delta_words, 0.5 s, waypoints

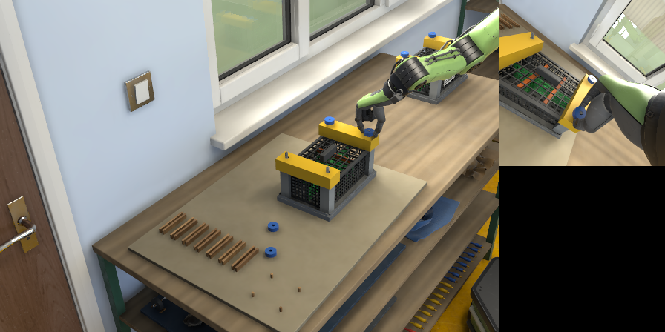R 288 867 1460, 0 100 0, -80 0 60, 12, tips 15 27 124, 15 65 126, 7 44 65, -10 41 57. Base. Camera 1037, -3 55 83, 100 6 0

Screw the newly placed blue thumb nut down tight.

R right 0 tipaway 0 open 7t493496500i507503500m500501502r500500502 B500500500
